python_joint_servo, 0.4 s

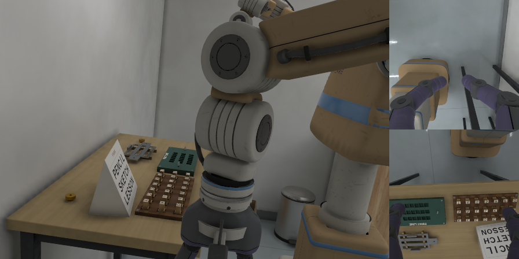R joints 119 28 -101 111 -84 25 82, 353 -201 308, 0 0 -100, 0 100 0, 126, tips 0 -74 146, 0 74 147. L joints 112 74 -130 99 -70 3 -63, 308 519 134, 0 -1 -100, 100 7 0, 19, tips 0 18 146, 0 -18 146. Torso joints 635. Base. Camera 299 870 443, 14 -96 -23, -98 -17 11
right.servo_j([2.084, 0.494, -1.761, 1.945, -1.458, 0.435, 1.433])
right.gripper.move(0.126)
right.move_thumb(0.000, -0.074, 0.146)
right.move_index(0.000, 0.074, 0.147)
left.servo_j([1.952, 1.295, -2.270, 1.723, -1.226, 0.050, -1.098])
left.gripper.move(0.019)
left.move_thumb(0.000, 0.018, 0.146)
left.move_index(0.000, -0.018, 0.146)
torso.move(0.635)
base.move(0.000, 0.000, 0.000)

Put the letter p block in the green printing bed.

right.servo_j([2.083, 0.499, -1.763, 1.945, -1.458, 0.434, 1.428])
left.servo_j([1.953, 1.292, -2.269, 1.727, -1.227, 0.049, -1.093])
left.gripper.move(0.020)
left.move_thumb(0.000, 0.019, 0.146)
left.move_index(0.000, -0.018, 0.147)
base.move(0.016, -0.057, 0.002)
